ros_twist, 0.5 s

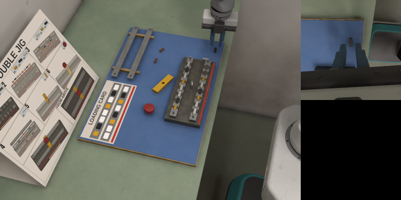R 419 -289 52, 1 0 -100, -99 -16 -1, 18. Camera 269 738 991, 23 -59 -77, -94 -33 -3

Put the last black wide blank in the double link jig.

twist: {linear: {x: 0.000, y: 0.001, z: -0.043}, angular: {x: 0.00, y: 0.00, z: 0.00}}
gripper: {position: 0.018}
